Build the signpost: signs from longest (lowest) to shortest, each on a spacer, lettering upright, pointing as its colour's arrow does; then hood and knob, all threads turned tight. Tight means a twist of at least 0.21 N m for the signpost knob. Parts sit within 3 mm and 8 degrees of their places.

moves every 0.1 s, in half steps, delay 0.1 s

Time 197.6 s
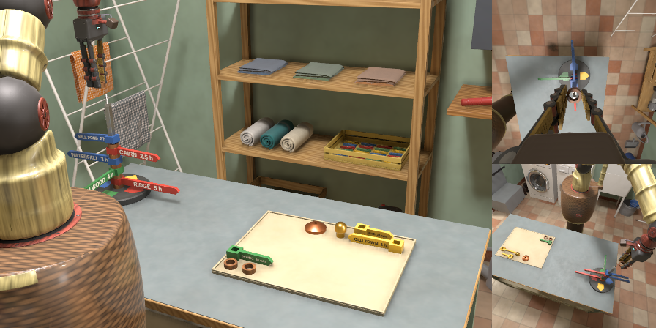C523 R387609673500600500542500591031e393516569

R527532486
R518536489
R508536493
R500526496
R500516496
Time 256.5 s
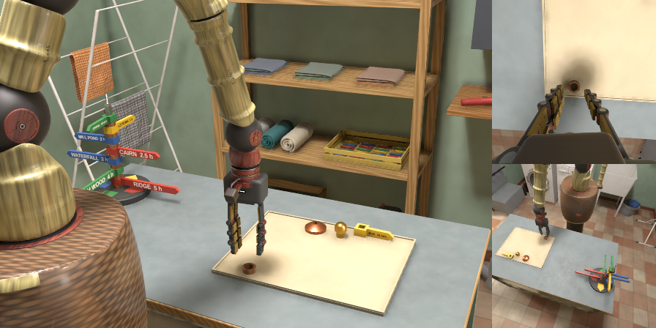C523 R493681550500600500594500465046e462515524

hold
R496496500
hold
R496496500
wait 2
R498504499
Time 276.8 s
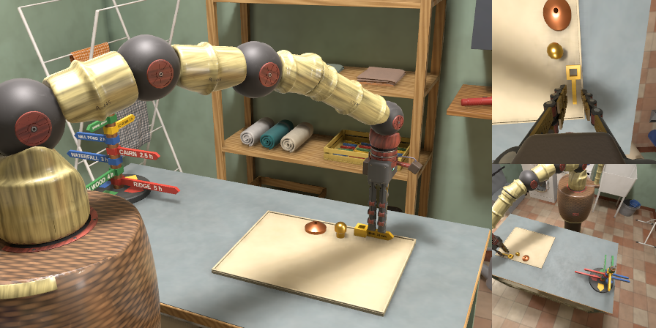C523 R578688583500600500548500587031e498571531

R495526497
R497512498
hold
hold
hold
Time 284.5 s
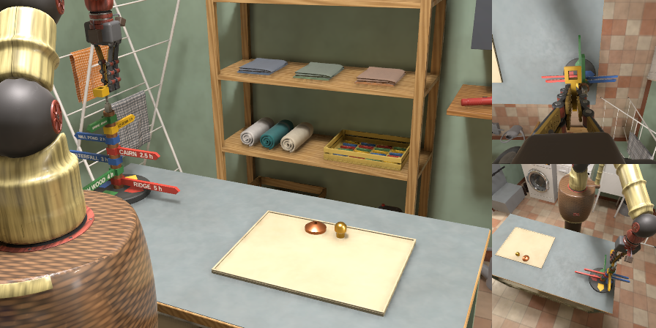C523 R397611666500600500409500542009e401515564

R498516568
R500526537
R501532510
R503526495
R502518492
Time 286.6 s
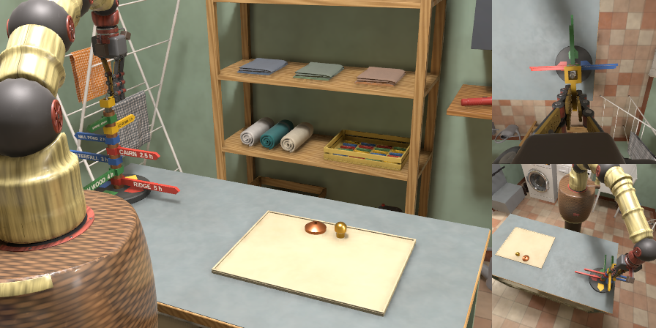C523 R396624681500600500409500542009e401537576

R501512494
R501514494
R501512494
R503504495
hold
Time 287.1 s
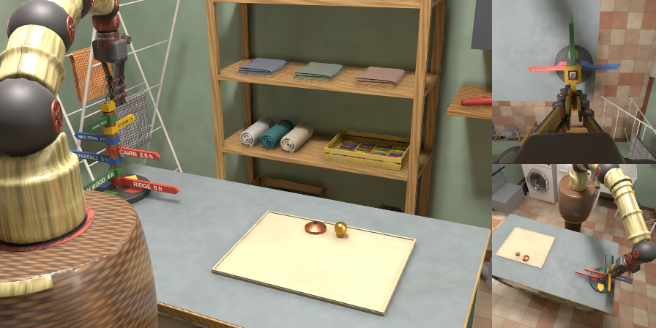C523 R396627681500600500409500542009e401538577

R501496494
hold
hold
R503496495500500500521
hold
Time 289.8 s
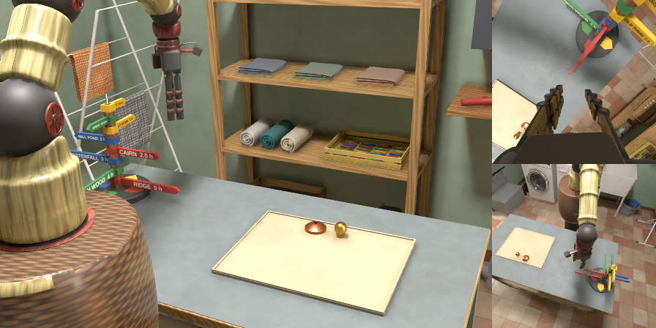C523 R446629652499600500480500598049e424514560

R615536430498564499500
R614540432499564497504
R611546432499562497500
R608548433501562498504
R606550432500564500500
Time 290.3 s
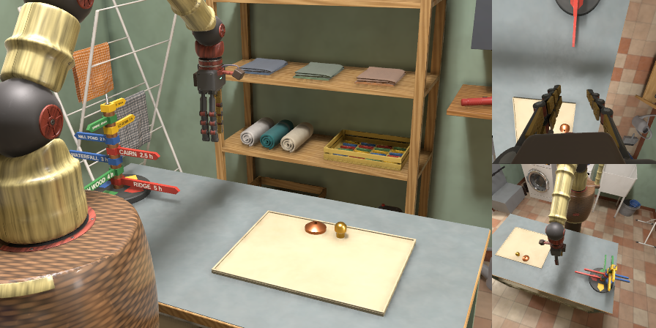C523 R475641635500600500537500593057e439514554

R605554434498564499503
R604558436499562497500
R602564436499562497504
R601564438501562498500
R598564439500560500503
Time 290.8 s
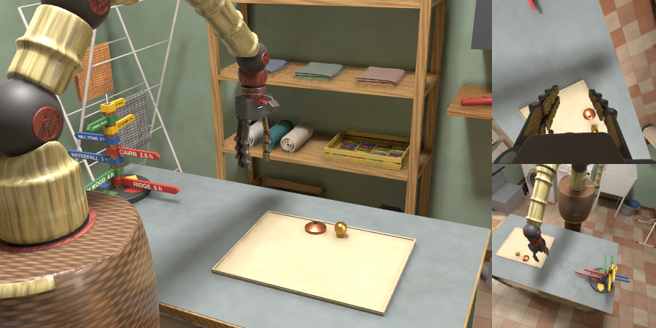C523 R503657619499600500581501559067e455521549

R595562440499554497500
R591560442499546497500
R585554445499534497500
R579550451501522498500
R566542457501512498500
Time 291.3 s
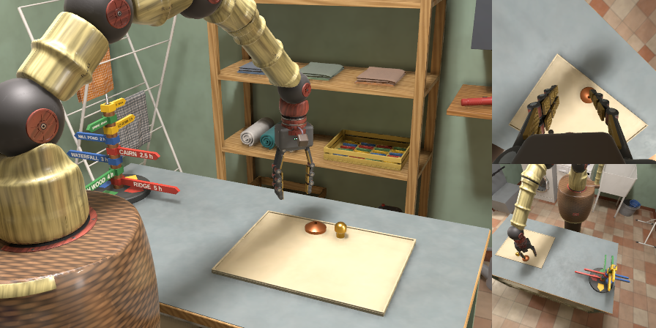C523 R527673604499600500598501521069e472534545

R555534465501506498500
R537522475
R523512484
R508502493
hold
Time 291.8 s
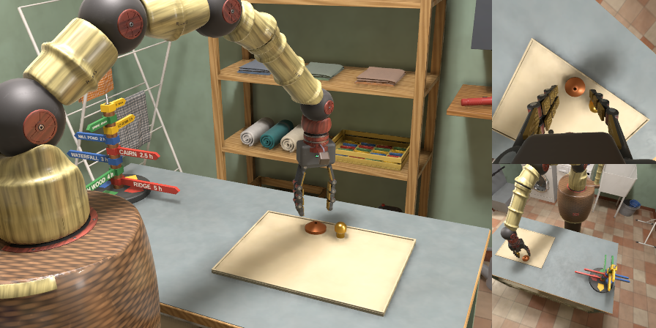C523 R539680598499600500599501517069e480543542

R497496498
hold
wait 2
R497496498
R494496499
hold
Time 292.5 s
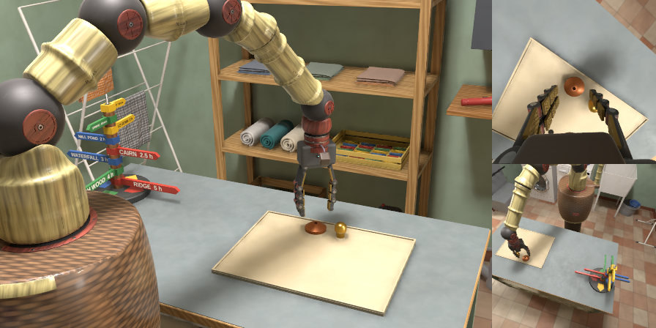C523 R539681597500600500599500517069e480543542

hold
hold
R497504498
R498514499
R497530498
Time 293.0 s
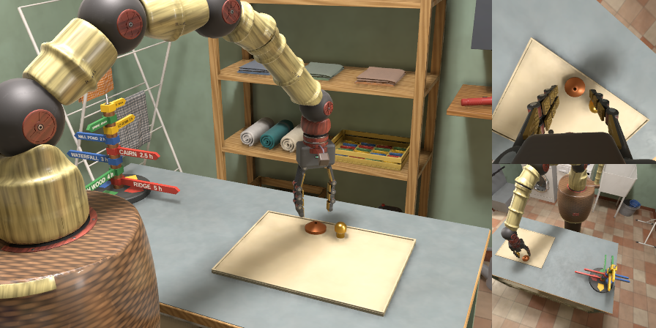C523 R538682597500600500599500517069e480543542

R498540499
R497546498
R498542499
R498528496
R498514496
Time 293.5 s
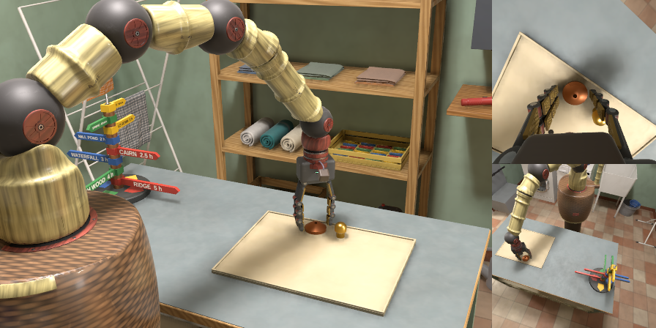C523 R538693598499600500599501517069e482552543

hold
hold
R498496499500500500481
hold
hold
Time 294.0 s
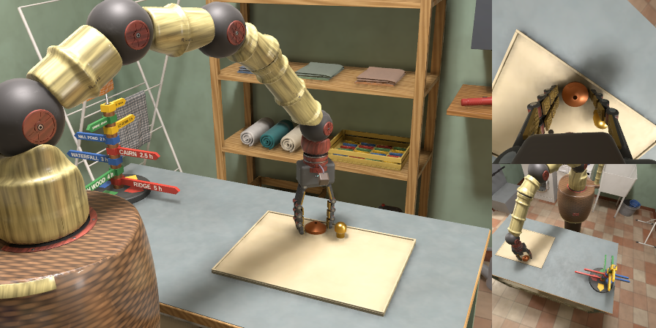C523 R538694598499600500599501517069e482554543

hold
hold
hold
hold
hold
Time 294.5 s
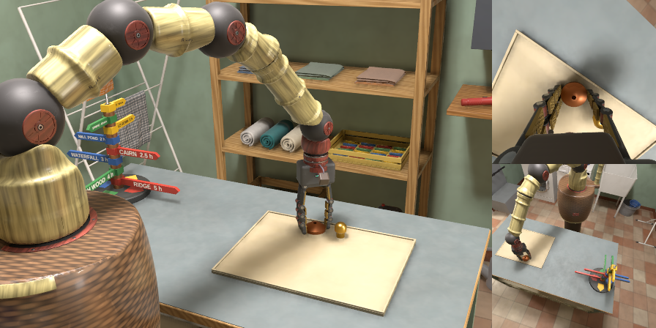C523 R538694598500600500599500517055e482554543

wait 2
R497486498
R497474498
R495448501
R488430505
R473414514501504498500
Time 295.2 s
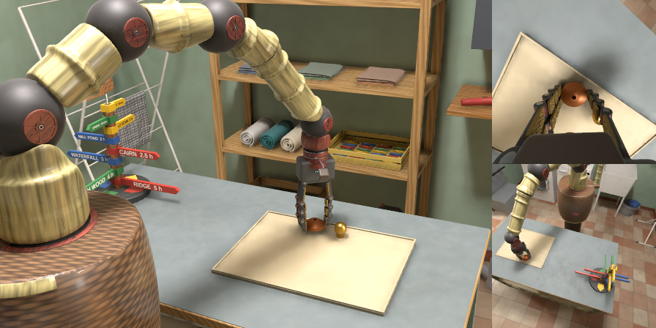C523 R538690598499600500599501517055e481550543

R451412525500506500500
R427414539498510499500
R410422547497512501500
R399428555499512502500
R395430557499512502500
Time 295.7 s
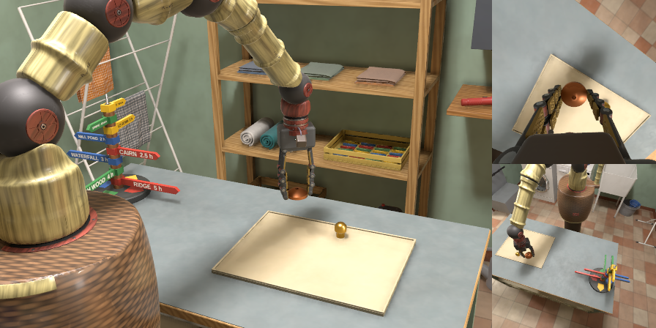C523 R524669605501600500599499511055e470532545

R392428558499514502500
R392428558501514503500
R392430558502514501500
R392430558500514500500
R392430558499514502500
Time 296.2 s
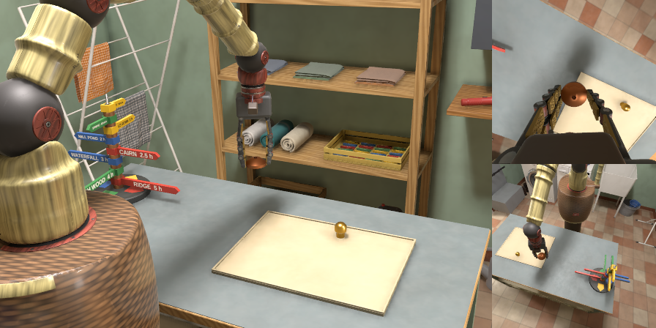C523 R498652621501600500600499499055e453519549

R392430558499514502500
R392432558501514503500
R392430558502514501500
R393430556502514501500
R392430558500512500500
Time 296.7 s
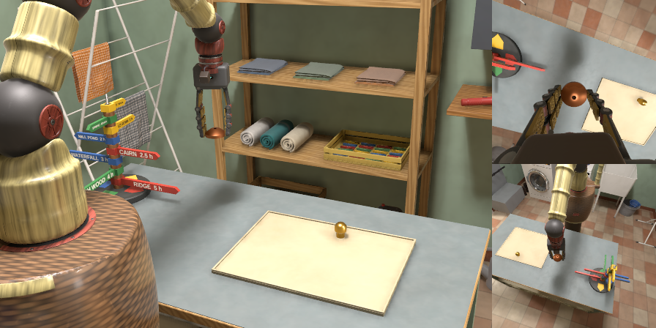C523 R470635636500600500599500486055e437510552

R394430559499512502500
R394432559499514502500
R394434559502514501500
R392436558502514501500
R391442557502514501500
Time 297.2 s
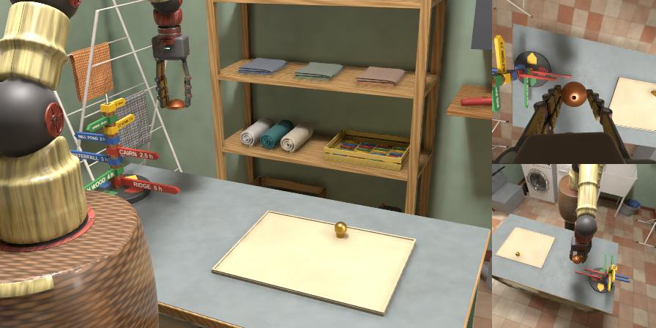C523 R443618652501600500597499474055e423508556

R390450559501514503500
R389466560499514502500
R388478562500514500500
R395490557502512501500
R406498550502508501500
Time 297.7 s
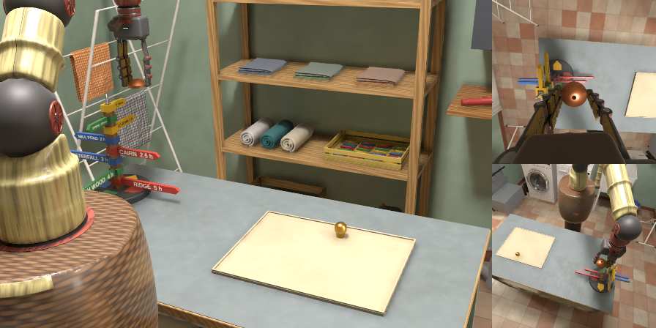C523 R414608668501600499593499462055e409516565

R428502537502506501500
R447502524
R469500514
R483498506
hold
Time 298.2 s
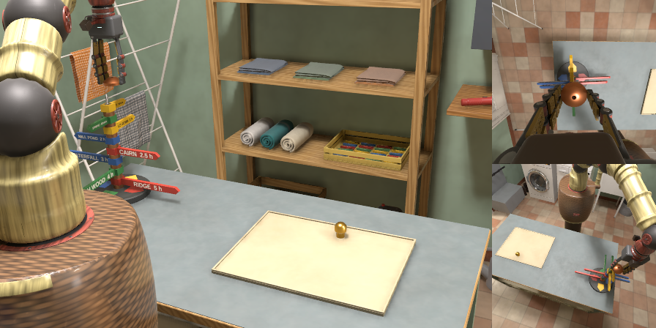C523 R395609678501600500591499458055e401528573

hold
hold
hold
hold
hold
R498498487
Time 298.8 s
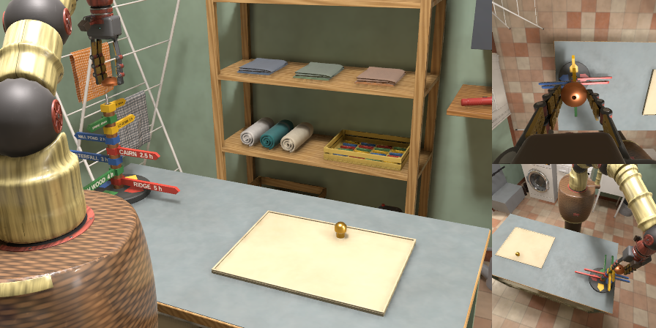C523 R395609679500600500591500458055e400529573

R493502475
R487508462
R487512455
R489512463
R496510479
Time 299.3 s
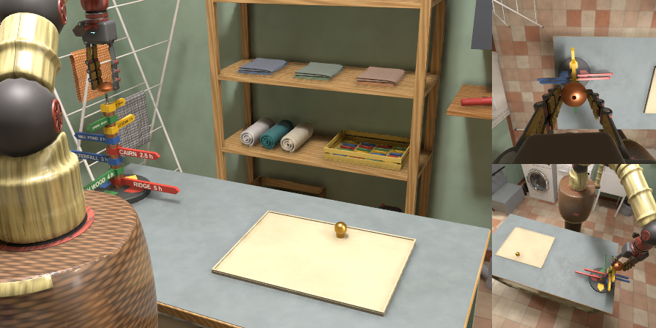C523 R392612672501600500591500458055e399521569

R500506493
hold
R502496497
hold
hold
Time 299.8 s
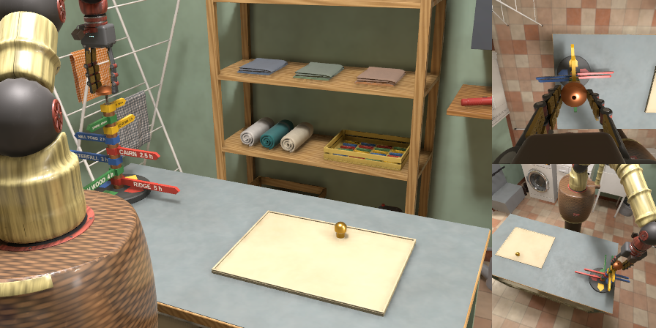C523 R391614671500600500591500458055e399520568

hold
R503496495
R506496494
hold
hold
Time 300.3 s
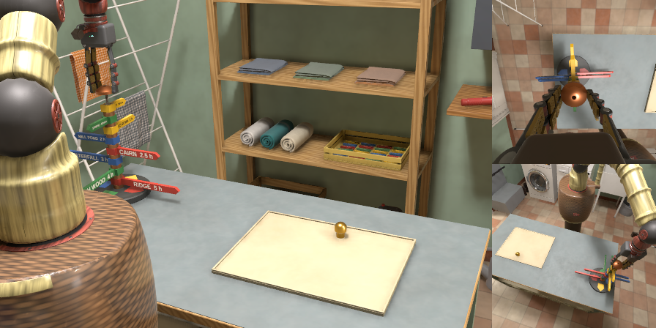C523 R392613670500600500591500458055e399520567

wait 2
R502500497
R502506497
R502508497
R502508497
R503496495
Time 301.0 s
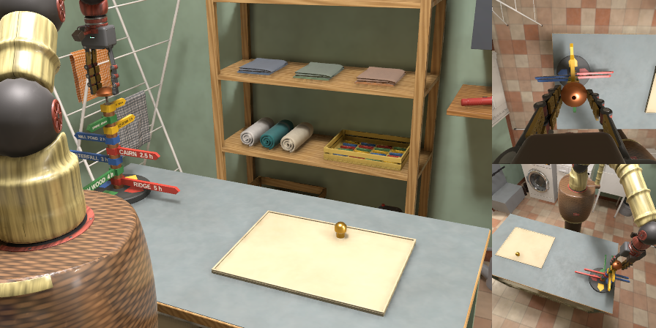C523 R392614670500600500591500458055e399520567

hold
R502496497
hold
hold
hold
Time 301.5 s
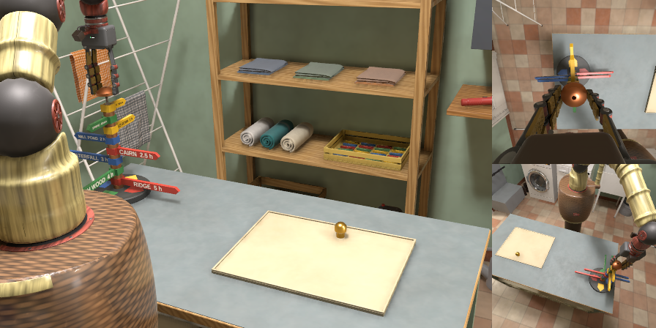C523 R392614670500600500591500458054e399520568

hold
R502498497
R502500497
R502502497
hold
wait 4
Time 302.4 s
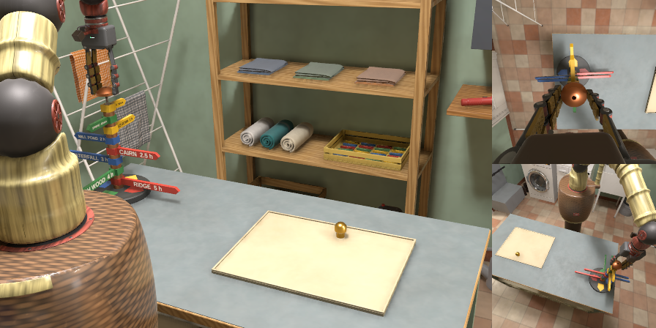C523 R392614670500600500591500458054e399520568

hold
R503502495
R501502494
R499500495
R500502496
hold
R501502498
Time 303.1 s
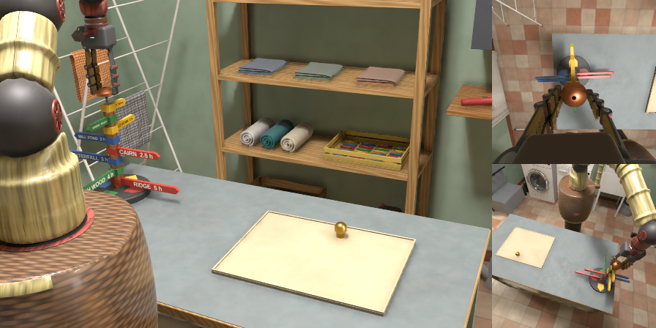C523 R392614670500600500591500458054e399520568

R501500498
R504500498
R504500498
hold
R503500495
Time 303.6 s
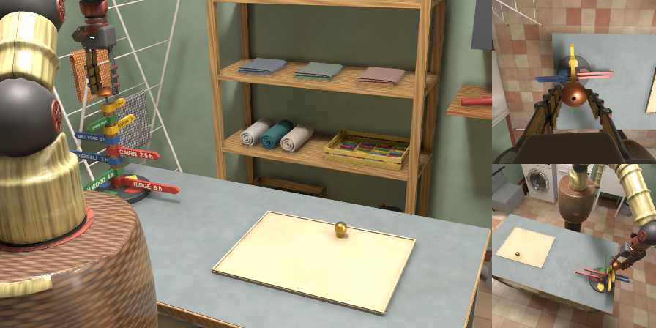C523 R392615671500600500591500458054e399521568

hold
R501496494
R501500494
R500502496
R500504496
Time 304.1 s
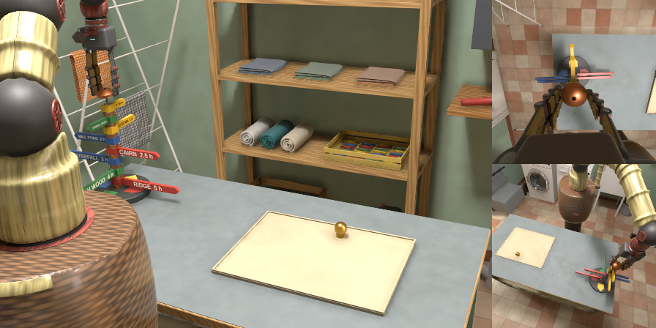C523 R392616671500600500591500458054e399520568

hold
R503500495
R503500495502500501500
R503500495
R500500496
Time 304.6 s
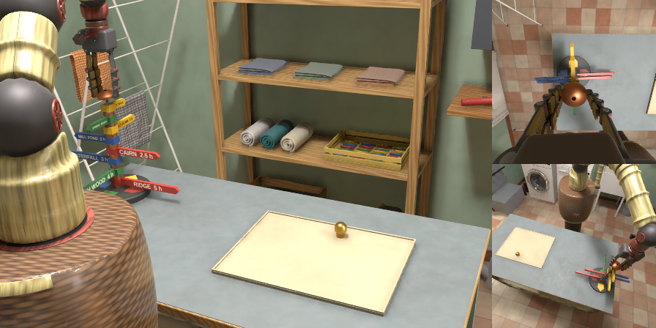C523 R392617671500600500591500458053e399521568

R502500497
R502502497
hold
R502500497
R502500497
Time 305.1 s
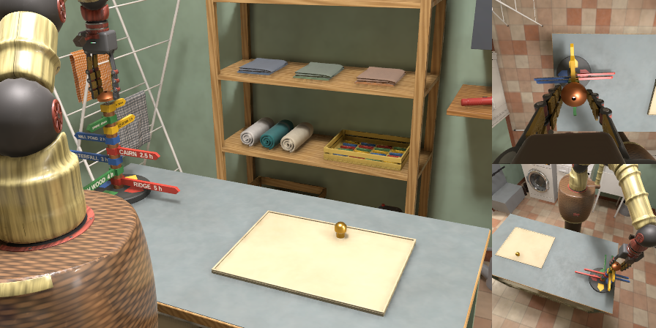C523 R392618671500600500591500458053e399521568

R502500497
R500500496
R502500497
R502500497
R502502497
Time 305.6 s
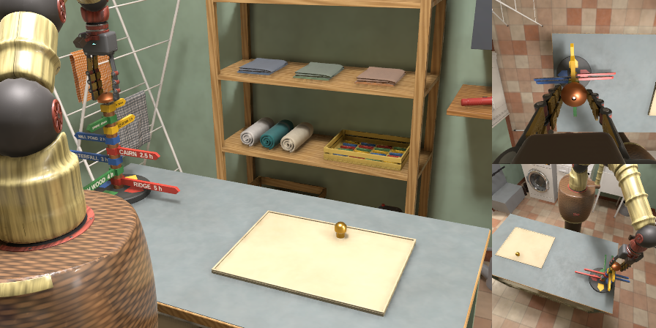C523 R392619671500600501591500458053e399522568

hold
R502500497
R502500497
hold
R502500497
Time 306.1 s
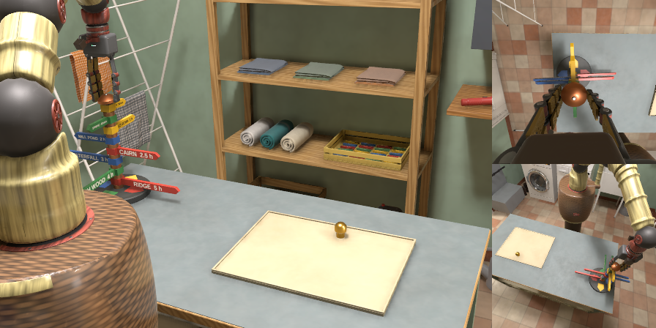C523 R392620671500600500591500458053e399523569

R502500497
R502502497
R502500497
R502500497
R502500497
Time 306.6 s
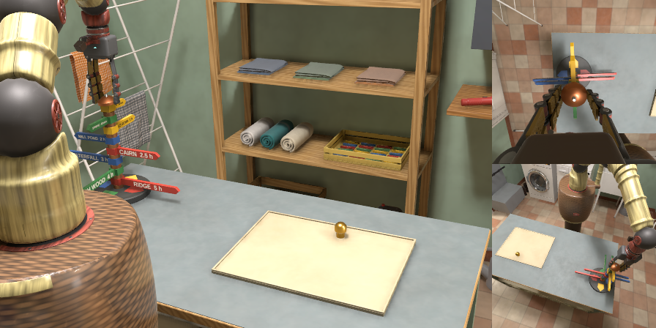C523 R392622671500600500591500458053e399523569

R502502497
hold
R502504497
hold
hold
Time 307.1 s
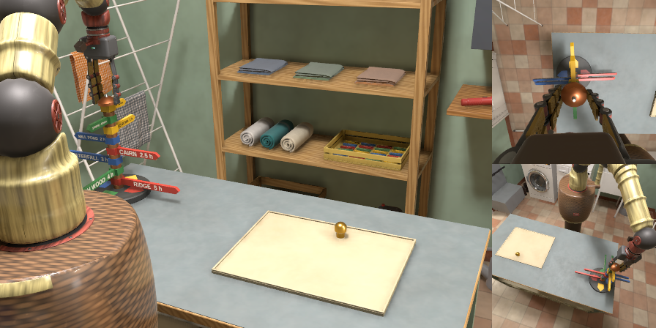C523 R392622671500600501591500458053e399524569

hold
R501502494
R501502494499500502500
R502496497500500500500
hold
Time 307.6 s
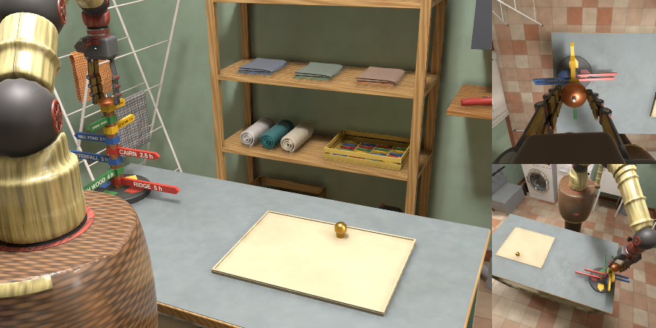C523 R392622671499600500591501458053e399524569

hold
hold
hold
R502496497500500500519
hold
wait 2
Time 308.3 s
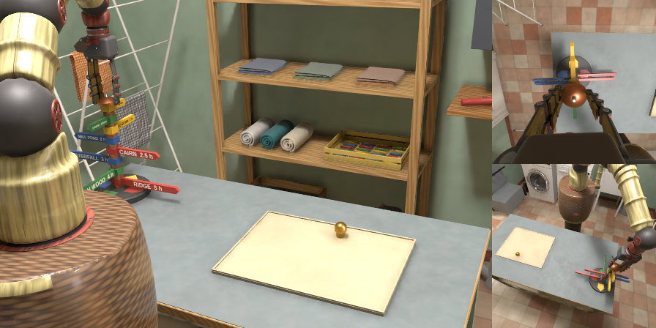C523 R392622671500600500591500458053e399524569

hold
hold
hold
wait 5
R502498497
hold
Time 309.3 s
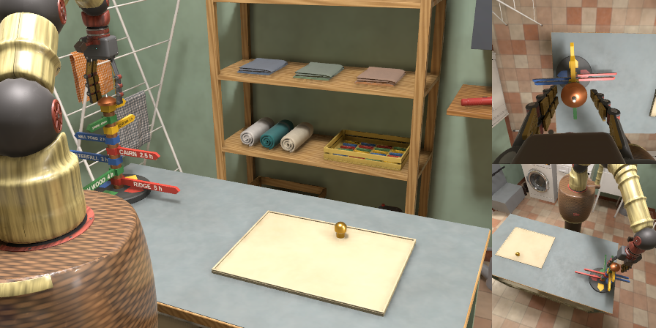C523 R392622671500600500591500458072e399524569

hold
hold
R502484497
R504468493
R513446489502494501500
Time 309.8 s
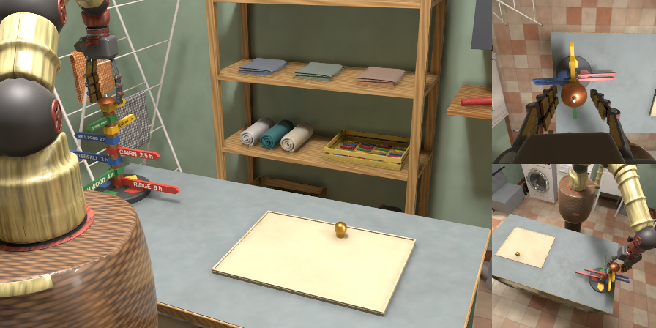C523 R392621671500600500591500458072e399523569

R529430482500488500497
R553422468500478500500
R575424458500468500495
R598442446499458502500
R610464441497454501500
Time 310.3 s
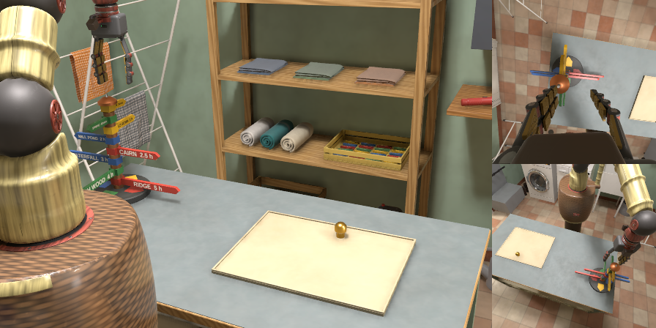C523 R404604665500600501597500476072e404511562

R617496438498450499494
R617518438498448499496
R616538435498450499500
R613546436500452500500
R612554438501452498500
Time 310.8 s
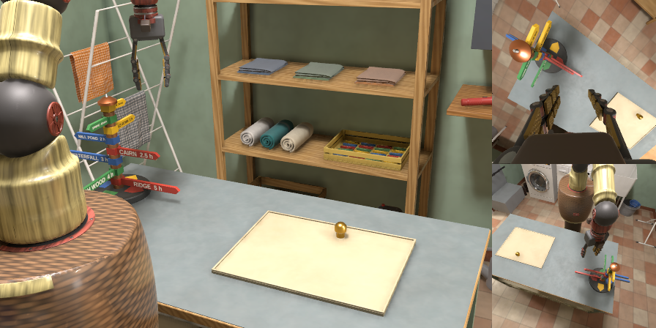C523 R433607650499600500598501520063e417501552

R611558440501452498496
R610560441499452497500
R608562442498454499497
R608562442500454500500
R606564441501454498500
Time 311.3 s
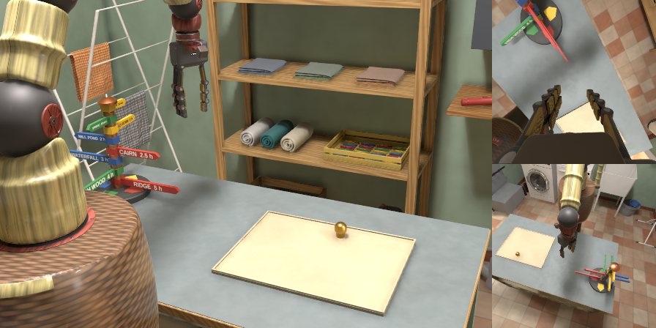C523 R461623635499600500581501558057e430502548

R608562442501454498500
R606562441499454497496
R608562442501454498500
R607562444501452498497
R605562443501452498500
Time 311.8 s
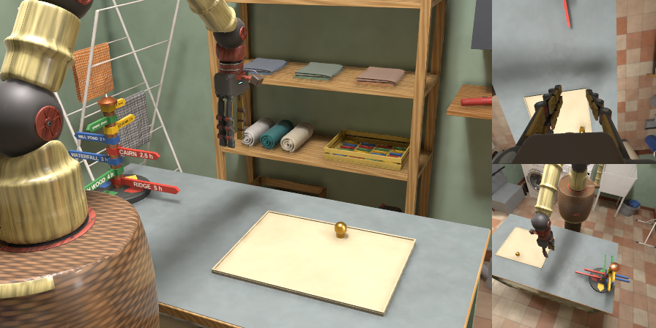C523 R489640621499600501551500586052e446509546

R605562443501454498500
R605562443501454498500
R605562443499454497495
R604562445499454497500
R603560446501456498497
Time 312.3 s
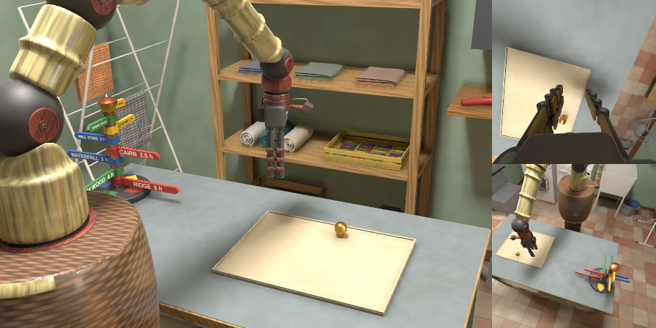C523 R517658606499600500512500599046e463521543

R600560447501460498500
R597556448502464497500
R589554450502474497500
R582548455501484498500
R569542464499492497500
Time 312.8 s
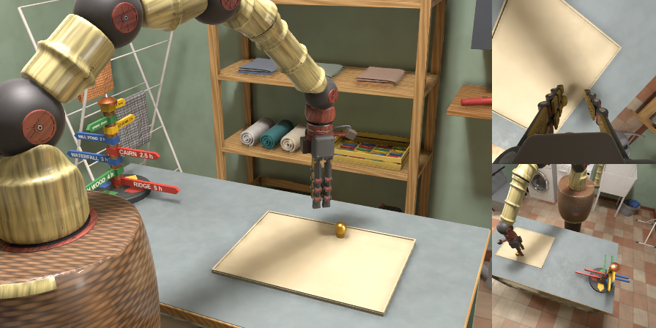C523 R542673593499600500482499598045e480536538

R556534470499496497500
R538522478
R524510486501500498500
R508502493
hold
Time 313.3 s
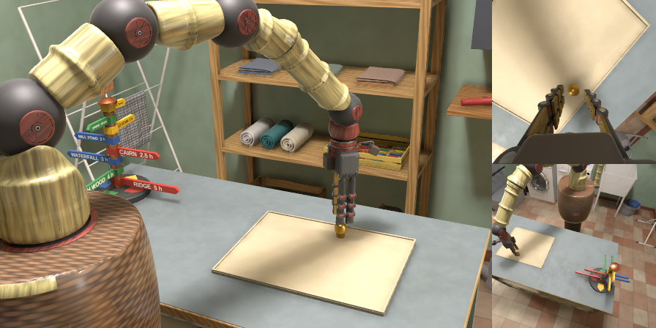C523 R554681587499600500479500598045e488547535

hold
hold
R498496499
hold
hold
